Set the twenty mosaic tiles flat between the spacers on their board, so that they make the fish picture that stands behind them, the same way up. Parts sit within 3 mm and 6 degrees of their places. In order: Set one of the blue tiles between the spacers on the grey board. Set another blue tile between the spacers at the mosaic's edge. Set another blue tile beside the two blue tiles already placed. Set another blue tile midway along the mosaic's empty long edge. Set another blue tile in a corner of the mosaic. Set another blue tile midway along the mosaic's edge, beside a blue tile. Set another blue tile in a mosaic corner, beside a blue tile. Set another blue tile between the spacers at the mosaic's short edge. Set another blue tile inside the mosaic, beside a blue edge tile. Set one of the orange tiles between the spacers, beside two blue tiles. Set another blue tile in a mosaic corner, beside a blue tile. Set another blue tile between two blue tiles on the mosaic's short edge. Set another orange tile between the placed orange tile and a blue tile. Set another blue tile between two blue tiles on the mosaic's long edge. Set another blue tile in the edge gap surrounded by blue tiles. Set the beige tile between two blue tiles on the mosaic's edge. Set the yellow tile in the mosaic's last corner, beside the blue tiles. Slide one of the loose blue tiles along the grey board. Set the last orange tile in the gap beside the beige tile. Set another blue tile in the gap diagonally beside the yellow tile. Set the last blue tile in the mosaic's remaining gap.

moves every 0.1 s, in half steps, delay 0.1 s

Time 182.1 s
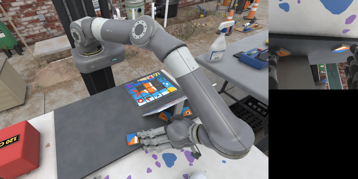C545 R517635324446568550424486437152t500407676i530591678m500591678r470591678e509552369

hold
R500510500
R500518500
R500516500
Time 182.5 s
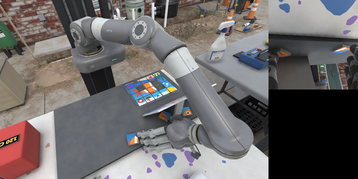C545 R517636324446568550424486437152t500407676i530591678m500591678r470591678e509552369

R498510501
R495504503
R493500504
R491500502
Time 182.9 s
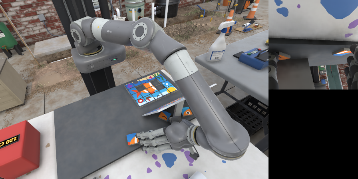C545 R516638325446568550424486437152t500407676i530591678m500591678r470591678e509553369

R491500502
R487500501
R484500500
R479498501
